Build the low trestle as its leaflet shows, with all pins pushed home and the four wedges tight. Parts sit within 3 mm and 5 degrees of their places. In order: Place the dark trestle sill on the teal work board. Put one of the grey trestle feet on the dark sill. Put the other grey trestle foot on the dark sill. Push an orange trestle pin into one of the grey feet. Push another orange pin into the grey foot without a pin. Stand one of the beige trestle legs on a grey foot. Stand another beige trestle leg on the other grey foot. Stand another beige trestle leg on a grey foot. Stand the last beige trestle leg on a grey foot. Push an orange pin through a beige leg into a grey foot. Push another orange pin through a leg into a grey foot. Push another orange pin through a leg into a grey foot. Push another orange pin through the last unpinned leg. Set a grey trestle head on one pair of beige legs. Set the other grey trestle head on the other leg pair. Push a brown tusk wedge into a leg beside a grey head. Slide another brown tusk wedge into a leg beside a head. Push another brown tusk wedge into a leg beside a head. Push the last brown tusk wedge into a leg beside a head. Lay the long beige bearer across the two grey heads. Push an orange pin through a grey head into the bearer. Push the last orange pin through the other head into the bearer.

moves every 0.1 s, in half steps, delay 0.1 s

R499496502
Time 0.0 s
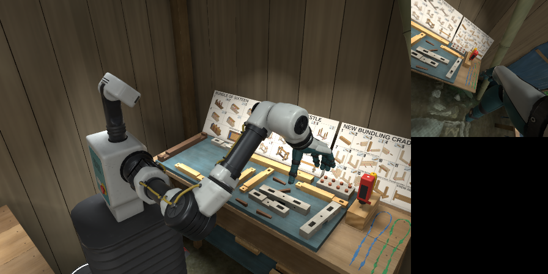C527 R568618430500600500581500559096t515488623i521606624m504606625r487607622l472604602e489617393

R499492502e502498499
R499478502e499482498
R496460501e495462497
R496444501e487432498
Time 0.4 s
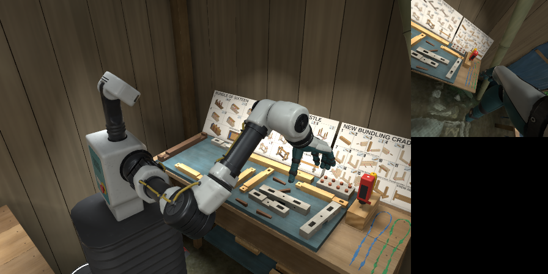C527 R568615430500600500581500559096t515488623i521606624m504606625r487607622l472604602e488612392

R499436502e479410500
R501436504e484416503
R501444504e494436500
R501450504e500450500
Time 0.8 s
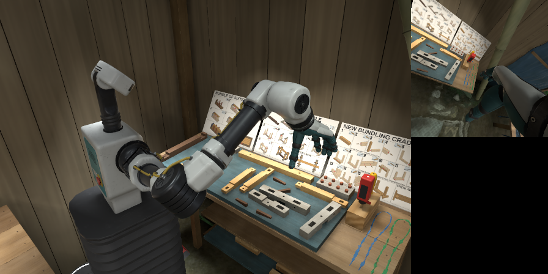C527 R568603430500600500581500559096t515488623i521606624m504606625r487607622l472604602e484595392

R503456503e504460499
R501466504e515484495
R501480504e517504495
Re512510498
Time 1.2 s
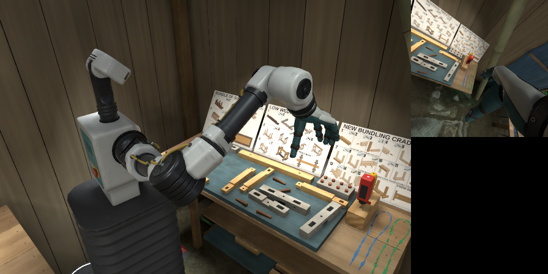C527 R568596430500600500581500558096t515488623i521606624m504606625r487607622l472604602e486590392

R499500504
hold
hold
hold
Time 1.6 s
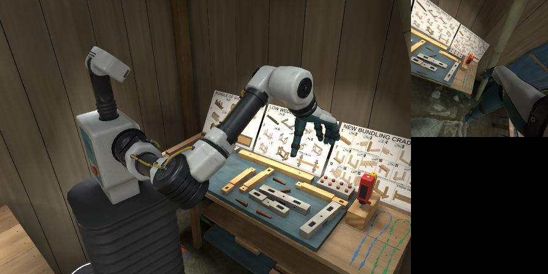C527 R568597430500600500581500559096t515488623i521606624m504606625r487607622l472604602e486591392

hold
Ri501500500r500494501l500499500
Ri502500500m501500500r500467498l502482507
Rm502500500r502439474l505451500
Ri502500500m502500500r502447453l507439474
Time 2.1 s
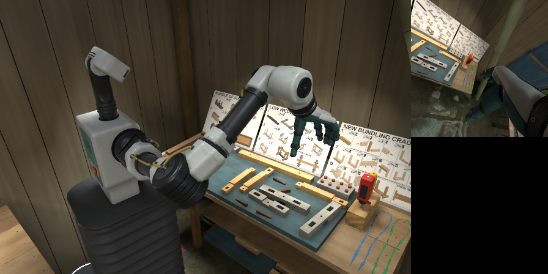C527 R568597430500600500581500559096t515488623i523605624m505606625r487582621l473592607e486591392

Rr504473453l505459452
Rl503486463
Rr500499492l500500483
Rr500500498
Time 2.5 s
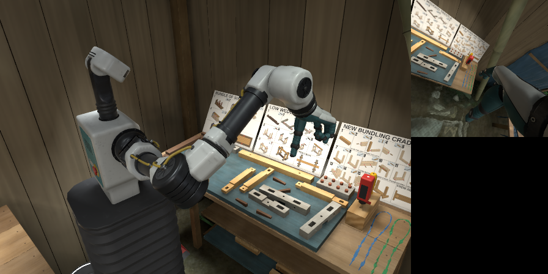C527 R568597430500600500581500559096t515488623i524605624m506606625r490540570l478538564e486591392

Rr500500498l500501497 B500500502
Rr500500498 B501500507
Rr500500498 B502500515
Rr500500498 B503501523
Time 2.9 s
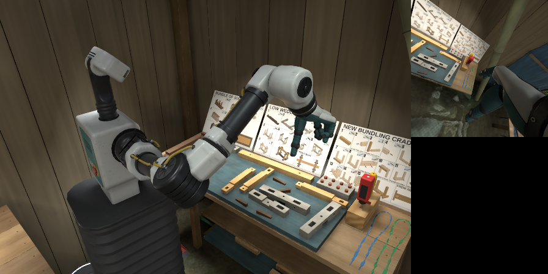C527 R569596432500600500580500560096t515488623i524605624m506606625r490540568l478539560e489591393

Rl501500500 B504501531
B505501540
B506502548
B507502554
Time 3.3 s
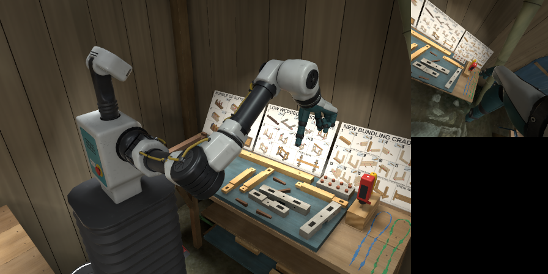C527 R576597450500600500574500568096t515488623i524605624m506606625r490540566l479539560e501591404

B508502560
B508502566
B508503570
B509503575
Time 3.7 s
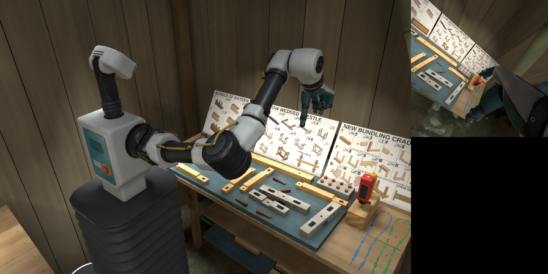C527 R584597483500600500560500580096t515488623i524605624m506606625r490540566l479539560e520591425

B510503578
B510503581
B510503582
B510503583
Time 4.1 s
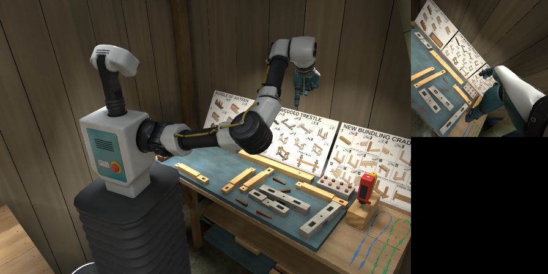C527 R584597527500600500539500592096t515488623i524605624m506606625r490540566l479539560e536591456

B510503582
B510503581
B510503578
B510502576
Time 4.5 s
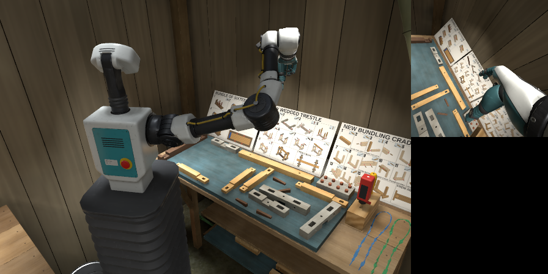C527 R574597571500600500515500599096t515488623i524605624m506606625r490540566l479539560e544591489

B509502573
B508502568
B508502562
B507502556
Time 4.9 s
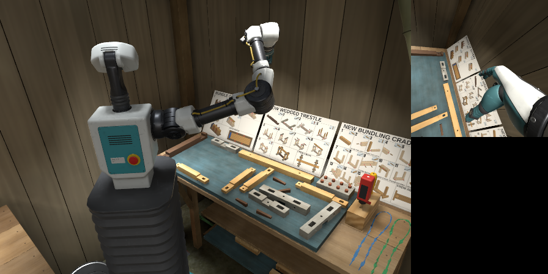C527 R557597606500600500494500600096t515488623i524605624m506606625r490540566l479539560e545591519

B506502550
B505502544
B504501535
B504501527
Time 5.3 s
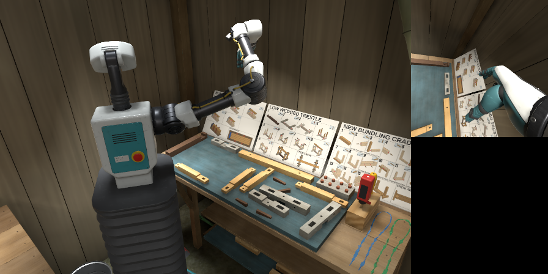C527 R540597627500600500479500598096t515488623i524605624m506606625r490540566l479539560e542591538

B503501519
B501500510
hold
hold
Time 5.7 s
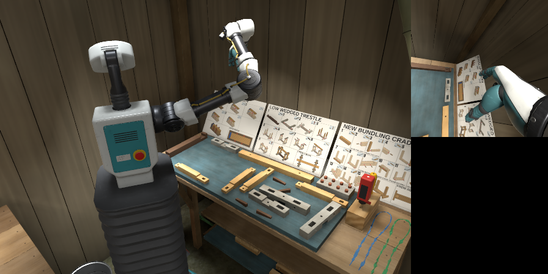C527 R534597634500600500474500597096t515488623i524605624m506606625r490540566l479539560e541591543

hold
hold
hold
hold
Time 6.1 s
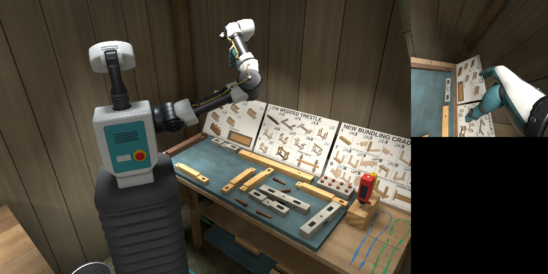C527 R535597633500600500475500597096t515488623i524605624m506606625r490540566l479539560e541591543

hold
R497502503
R498508507500498500500
R496518514
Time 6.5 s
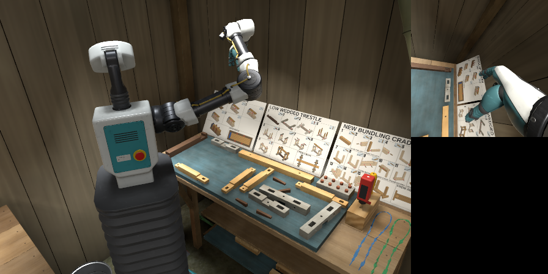C527 R535597634500600500475500597096t515488623i524605624m506606625r490540566l479539560e541592544

R495528518498496499500
R493536525498494499500
R490546530498492499500
R488554535499492498500
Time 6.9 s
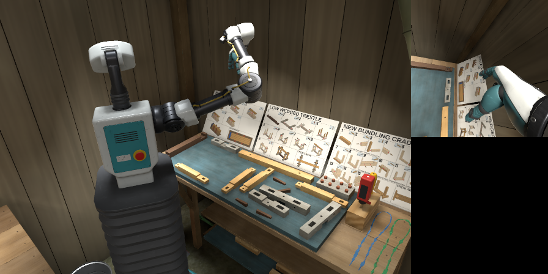C527 R534603638500600499471501596096t515488623i524605624m506606625r490540566l479539560e542597548

R484564538499490498500
R481570541499490498500
R476578543497488497500e492570542
R470586545497488497500e488574543
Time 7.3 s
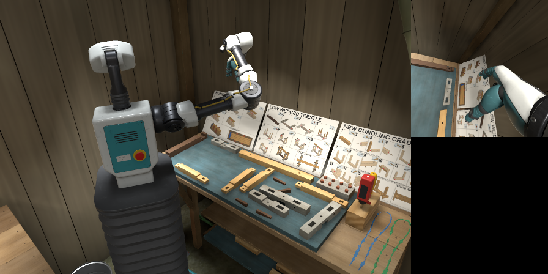C527 R532617645501600498465502594096t515488623i524605624m506606625r490540566l479539560e541610556

R462592545499486498500e481578548
R455596545499486498500e477586547
R448600543499486498500
R441600541499486498500
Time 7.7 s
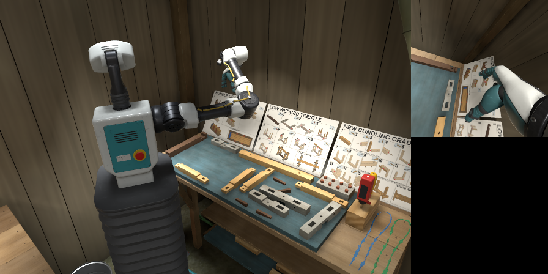C527 R525636654503600497457504590096t515488623i524605624m506606625r490540566l479539560e537626565

R434602537499484498500
R427600535500484500500
R421598530500484500500
R416596526500486500500
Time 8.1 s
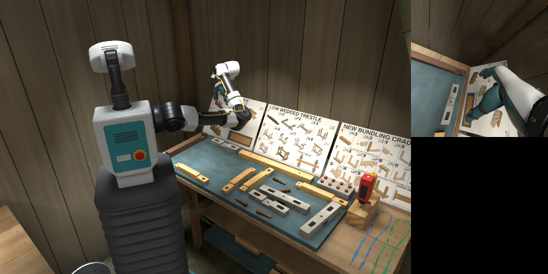C527 R512656662503600497447505585096t515488623i524605624m506606625r490540566l479539560e527645574

R412590519502486499500
R406586514502486501500
R405578510502486501500
R406572506502488501500
